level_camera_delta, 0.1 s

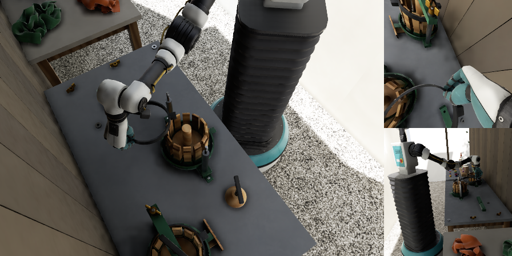R -213 893 450, 19 93 32, -36 37 -86, 0, tips 13 40 124, 18 54 125, 4 54 126, -12 47 120, -28 51 110. Base. Camera 1104, -1 87 48, 100 1 0

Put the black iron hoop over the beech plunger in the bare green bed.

R499499501501500499500t503533482i501481491m501491496r500499500l500500500 B468471547
